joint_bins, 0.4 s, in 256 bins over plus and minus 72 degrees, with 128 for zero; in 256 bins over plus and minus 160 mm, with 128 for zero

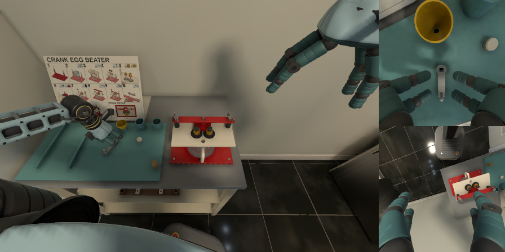R joints 152 29 -120 93 -38 95 142, 403 -117 420, 0 0 -100, 0 100 0, 112, tips 19 -66 131, 19 66 131, -19 66 131, -19 -66 131. L joints 95 98 -117 112 -100 64 -80, 361 455 35, 9 -2 -100, -11 -99 1, 32, tips 19 24 109, 19 -24 109, -19 -24 109, -19 24 109. Torso joints 730. Base. Camera 125 25 585, 60 19 -78, 30 -95 0

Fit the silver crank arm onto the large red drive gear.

128 128 128 128 128 128 128 255 128 128 128 128 128 128 128 128 128 128 128 128 128 129 127 128 128 127 129 72 128 128 128 128 128 128 128 128 128 128 128 128 128 128 128 128
